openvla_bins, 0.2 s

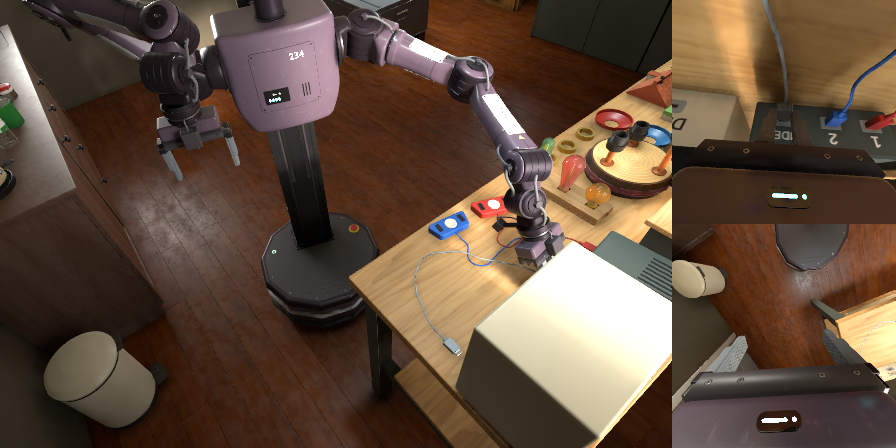R -269 -121 852, 10 66 75, 95 -28 12, 110. L 503 124 952, 45 84 31, 75 -54 38, 20. Base. Camera 891, -10 -66 -75

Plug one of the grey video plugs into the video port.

128 128 128 128 128 128 255 131 130 126 128 128 128 0 128 128 128
